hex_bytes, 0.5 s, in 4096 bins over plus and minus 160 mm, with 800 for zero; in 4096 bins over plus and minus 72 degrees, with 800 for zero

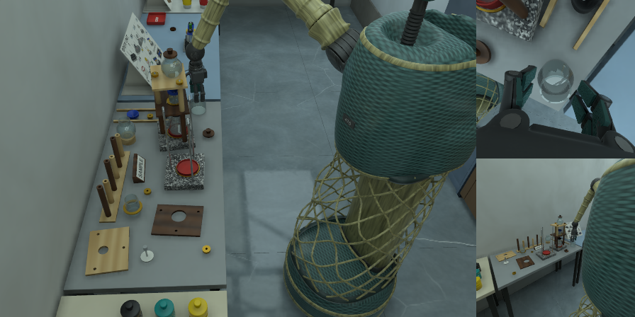R -172 1132 1633, 0 100 0, -30 0 95, 76. Base. Camera 1972, 2 69 72, 100 -2 0

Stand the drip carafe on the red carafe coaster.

7FD8008307FD7FF7FA51D800800800
